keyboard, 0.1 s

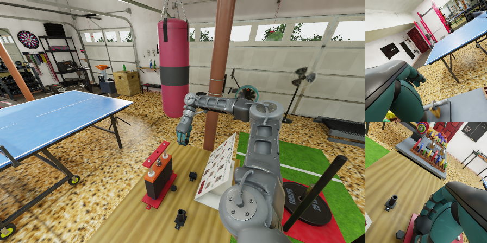R 14 459 583, 0 100 0, -52 0 -86, 33, tips 15 21 124, 24 68 126, 6 69 125, -11 43 56. L -367 436 -401, -39 92 4, 92 39 -8, 96, tips 15 12 123, 21 -106 124, 4 -106 125, -13 -107 122. Base. Head -85 30. Camera 803, 0 50 87, 100 0 0

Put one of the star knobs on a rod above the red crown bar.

R> a19 r5 w4 q1 x15
